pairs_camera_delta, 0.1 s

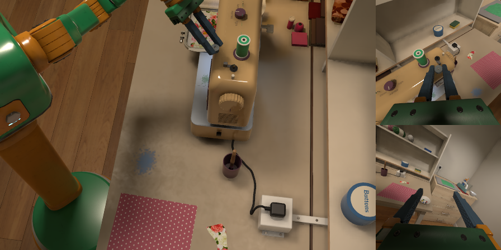R -512 263 892, 94 32 -9, -29 64 -71, 80. L 62 -189 1079, 60 70 38, -62 71 -34, 19. Camera 1236, -1 -44 -90

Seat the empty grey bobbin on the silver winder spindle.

R: position x=+0 y=+0 z=+0 rotation rx=+0.1 ry=+0.0 rz=+0.0 | L: position x=+17 y=+10 z=-5 rotation rx=+0.0 ry=+0.1 rz=-0.1 grip=-19
